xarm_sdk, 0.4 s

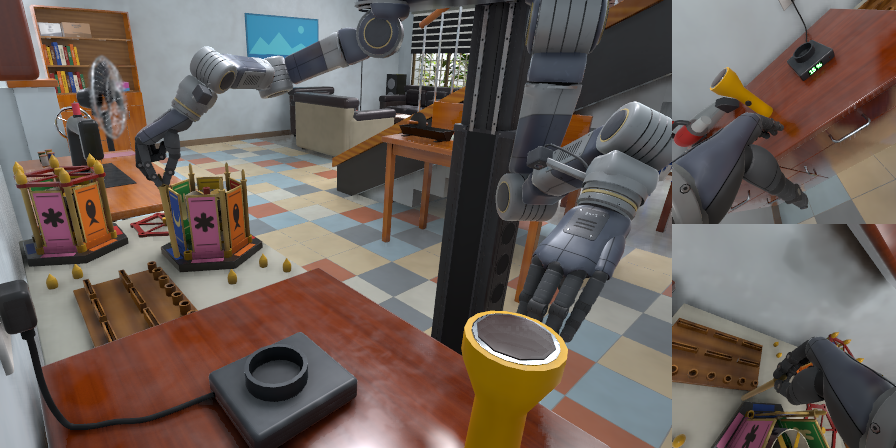R 600 -288 961, 3 -2 -100, 94 -34 4, 0, tips 15 40 124, 24 53 126, 6 55 125, -10 41 62, -21 39 57. L 350 379 893, 0 0 -100, -100 0 0, 96, tips 15 12 123, 21 -106 124, 4 -106 125, -13 -107 122, -28 -104 102. Base. Camera 829 547 1181, -59 -72 -37, -78 63 1
right.set_servo_cartesian([600.1, -287.6, 961.3, 177.9, 0.2, 70.3])
right.set_gripper_position(0)
right.move_thumb(15.2, 40.1, 124.0)
right.move_index(23.9, 53.3, 125.7)
right.move_middle(6.3, 54.6, 125.4)
right.move_ring(-9.9, 41.1, 62.4)
right.move_little(-21.3, 39.5, 56.6)
left.set_servo_cartesian([350.2, 379.0, 893.3, 179.9, 0.0, -90.0])
left.set_gripper_position(850)
left.move_thumb(15.1, 12.0, 123.1)
left.move_index(21.1, -105.7, 124.2)
left.move_middle(4.0, -106.2, 125.3)
left.move_ring(-12.5, -106.9, 121.5)
left.move_little(-28.1, -104.4, 102.2)
base.move(0.0, 0.0, 0.0)

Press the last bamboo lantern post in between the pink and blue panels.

right.set_servo_cartesian([581.8, -297.8, 959.7, 176.6, 0.2, 70.3])
right.move_thumb(15.2, 42.9, 123.1)
right.move_index(23.0, 51.4, 124.9)
right.move_middle(6.2, 53.2, 124.8)
right.move_ring(-10.0, 41.3, 62.3)
right.move_little(-21.1, 39.4, 57.1)
base.move(0.0, -0.2, 0.0)
